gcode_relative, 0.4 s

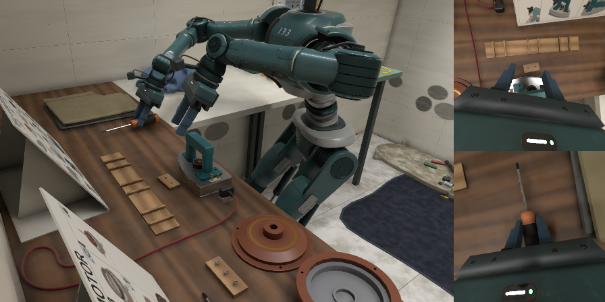R 571 -60 33, 45 21 -87, 41 -91 -1, 28. L 451 316 184, 50 5 -87, 10 -99 0, 55. Base. Camera 494 1134 558, -17 -86 -48, -98 17 4

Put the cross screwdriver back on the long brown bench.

T1 G91 G1 X0.0 Y0.3 Z-3.4 A0.0 B0.0 C0.0 S7.6
